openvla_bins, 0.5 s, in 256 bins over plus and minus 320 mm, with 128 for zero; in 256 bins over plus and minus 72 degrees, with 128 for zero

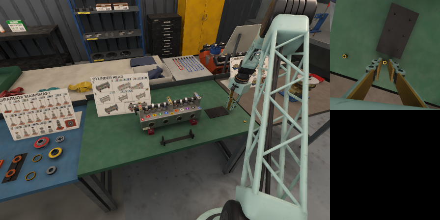R 526 -29 1178, 0 73 68, -47 -60 64, 24. Base. Head -16 43. Camera 1621, 0 -73 -68

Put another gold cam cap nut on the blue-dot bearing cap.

128 131 131 128 129 129 0 128 128 128 128 128
